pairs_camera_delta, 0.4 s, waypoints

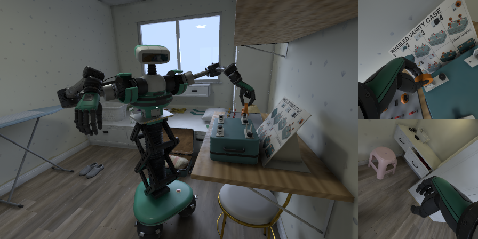R -313 36 655, 5 95 30, 7 30 -95, 42, tips 15 18 125, 21 75 125, 4 76 125, -12 76 122, -28 78 109. L 397 -94 1021, 2 95 30, -96 -6 26, 11, tips 15 -35 124, 24 -60 126, 7 -61 125, -10 -43 56, -22 -42 51. Base. Camera 1336, -4 -95 -30

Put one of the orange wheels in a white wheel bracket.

R: position x=+0 y=+0 z=+0 grip=+1 thumb thumb_x=+0 thumb_y=+0 thumb_z=-1 index index_x=+0 index_y=+0 index_z=+0 middle middle_x=+0 middle_y=+0 middle_z=+0 ring ring_x=+0 ring_y=+0 ring_z=+0 little little_x=+0 little_y=+0 little_z=+0 | L: position x=-1 y=+2 z=+2 rotation rx=-0.4 ry=-0.3 rz=-1.5 grip=-11 thumb thumb_x=+3 thumb_y=-19 thumb_z=-7 index index_x=-2 index_y=+10 index_z=-4 middle middle_x=-1 middle_y=+8 middle_z=-3 ring ring_x=+0 ring_y=+0 ring_z=+0 little little_x=+1 little_y=+1 little_z=+0
